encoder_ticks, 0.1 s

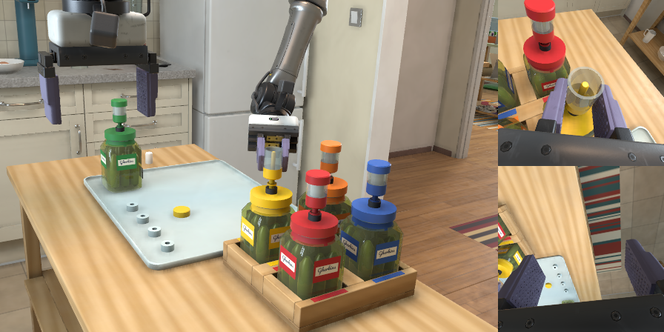R joints 57 11 -70 84 56 -98 65, 518 10 1190, 0 0 -100, 0 -100 0, 94. L joints 26 69 -100 98 -96 -42 -26, 322 368 1024, 79 -46 -41, -50 -87 0, 32. Torso joints 676. Base. Camera 1127 -144 1330, -82 47 -32, 49 87 4
2692,2169,1252,3005,2682,936,2790,94,2346,2836,908,3160,951,1567,1752,32,676,0,0,2048

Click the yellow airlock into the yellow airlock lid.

2692,2169,1252,3005,2682,936,2790,94,2342,2824,907,3143,946,1562,1760,0,676,0,0,2048
